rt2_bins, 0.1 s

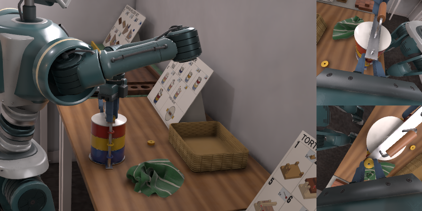R 275 -81 1041, 1 0 -100, 84 54 0, 26. L 340 65 992, -30 -70 -65, -92 40 0, 21. Base. Camera -531 -1379 1668, 57 74 -35, 81 -58 8

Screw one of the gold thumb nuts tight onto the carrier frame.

0 128 128 128 129 128 128 172 128 128 128 127 128 128 168 128 128 128
